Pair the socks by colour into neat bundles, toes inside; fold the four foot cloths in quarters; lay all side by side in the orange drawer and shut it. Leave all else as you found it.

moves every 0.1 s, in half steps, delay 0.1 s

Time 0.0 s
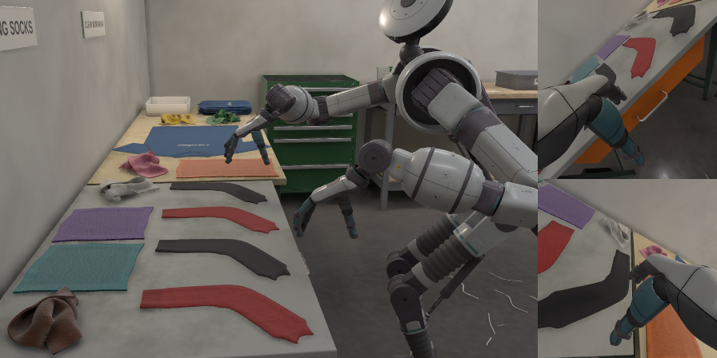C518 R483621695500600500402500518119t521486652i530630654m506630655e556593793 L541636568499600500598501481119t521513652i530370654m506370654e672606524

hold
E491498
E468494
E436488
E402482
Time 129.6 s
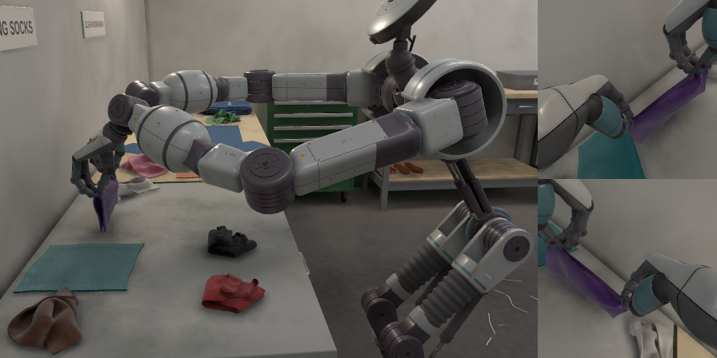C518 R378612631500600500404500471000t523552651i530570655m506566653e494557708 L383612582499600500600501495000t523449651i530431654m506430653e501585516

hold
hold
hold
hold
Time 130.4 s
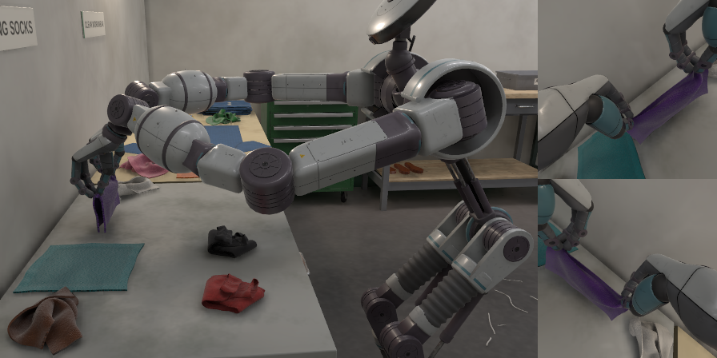C518 R377612631500600500404500471000t523552651i530570655m506566653e494557708 L383612582500600500600500495000t523449651i530431654m506430653e501585516

hold
hold
hold
hold
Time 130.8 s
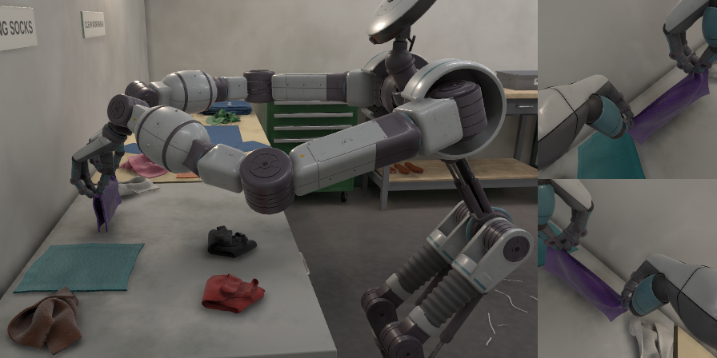C518 R377612631500600500404500471000t523552651i530570655m506566653e494557708 L383612582500600500600500495000t523449651i530431654m506430653e501585516

R506514503497500508500 L506516501499500506500
R514530504496500514500e522514535 L514530502500500514500
R520538504496500518500e523516539 L520538500500500518500
R522532505494500517500e527522542 L522530501502500518500
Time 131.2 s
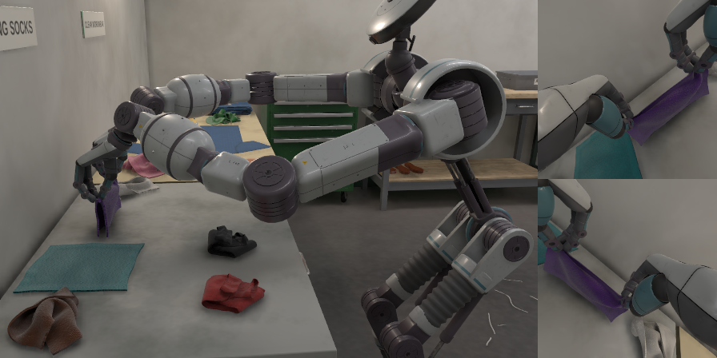C518 R379617631492600498405491471000t523553651i530570655m506566653e497559714 L385617582491600500599509495000t523449651i530431654m506430653e505591512

R526532505494500517500e531528542 L526532501502500518500e531540461
R530530506494500519500e531526542 L528530503502500520500
R532528506494500519500e531528540 L530528504502500520500
R534528504494500517500 L534530504500502518500t502486495i500512495m500502500
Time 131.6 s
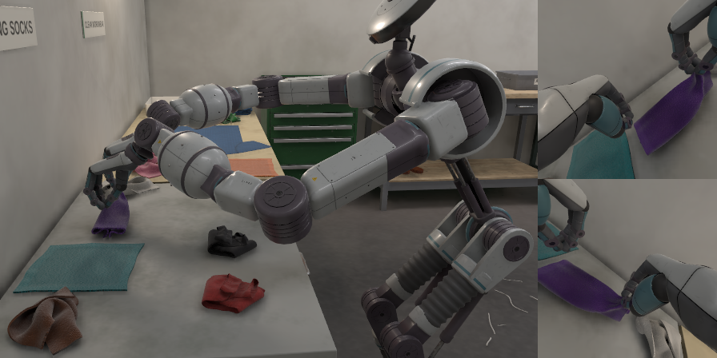C518 R385624632478597494407477472000t523553651i530570655m506566653e504565723 L390624583477597501597523495000t522445650i530432653m506435651e512600504

R532526504494500517500 L534526504500500518500t499509503i500498501m500495503
R532528504494500517500 L532526504502500518500t499505503i500501501m500498503
R532528504494500517500 L532528504502500518500t499503503m500500503
R532528504494500519500t501518493 L532528504502500518500i500504500m500503501
